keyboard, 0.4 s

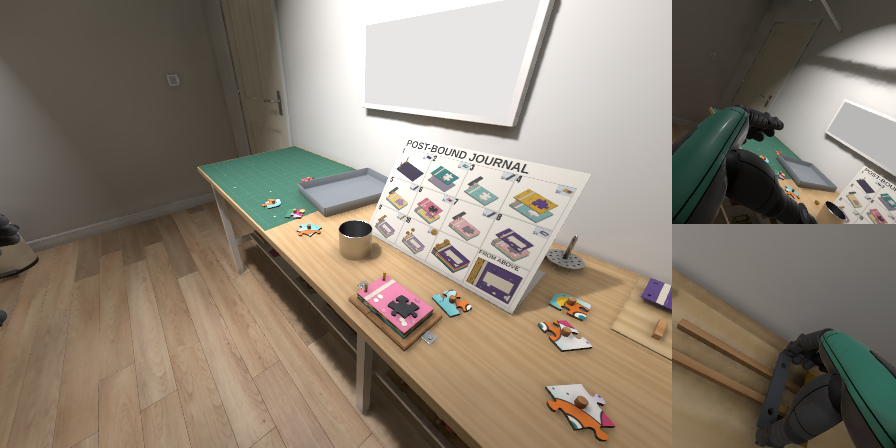R 826 426 181, 0 100 -1, 84 1 54, 85, tips 15 -1 125, 21 99 125, 4 100 125, -12 99 121, -28 99 105. L -357 165 206, 79 14 60, 50 41 -76, 96, tips 15 12 123, 21 -106 124, 4 -106 125, -13 -107 122, -28 -104 102. Base. Head 8 17. Camera 451, -2 52 85, 100 3 0

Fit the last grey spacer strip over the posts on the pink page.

R> x12 middle 0 5 -1 ring 0 3 0 little 0 1 -1
